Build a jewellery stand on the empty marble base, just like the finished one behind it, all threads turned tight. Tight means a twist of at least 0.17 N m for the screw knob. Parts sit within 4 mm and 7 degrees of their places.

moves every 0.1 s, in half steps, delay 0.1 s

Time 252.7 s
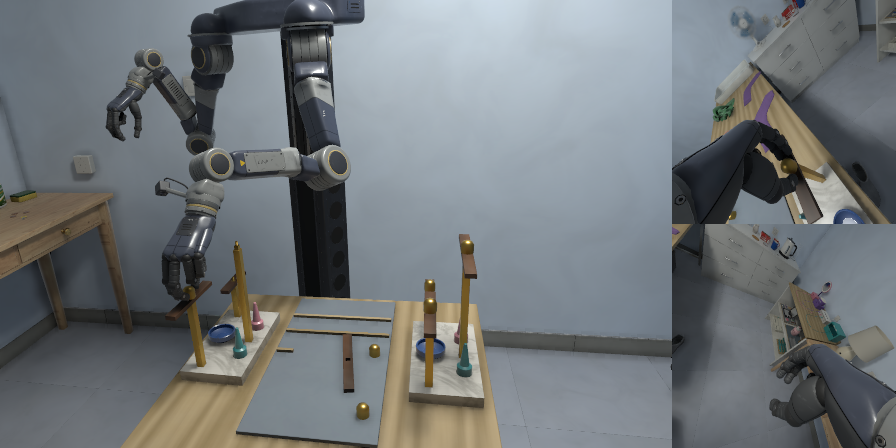C520 R341552611500600500432500427030t515524625i524570626m507569625r490540566l479539559e381567662 L425602453500600500530500595028t515475624i524432626m506432625r491460566l478461560e491566530

Lt500496500i500506500m500505500
Li500506499
L502498501t500497500i500506499m500505500
Lt499497500i500505500m500505500
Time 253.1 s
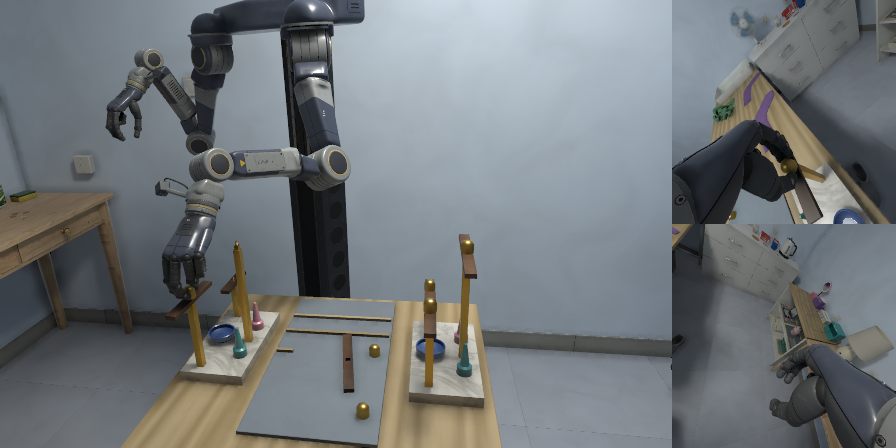C520 R341552611500600500432500427030t515524625i524570626m507569625r490540566l479539559e381567662 L425602453500600500530500595019t516472624i524439625m506437625r491460566l478461560e491566530

Lt499501500i500502500m500505500
Lt500494499i499502499m500503499r500500499
Lt502477492i498509496m500509495r499500497l501500498
Lt503469488i497512495m500512493
